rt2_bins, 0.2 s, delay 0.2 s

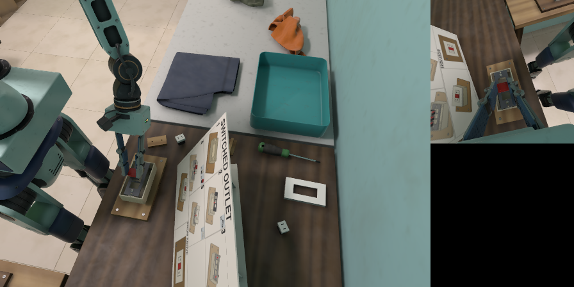R 312 2 912, 0 -49 -87, -100 0 0, 28. Base. Camera 611 -326 1601, -11 54 -83, 98 18 -1

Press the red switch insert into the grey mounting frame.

0 129 128 124 129 129 127 222 128 128 128
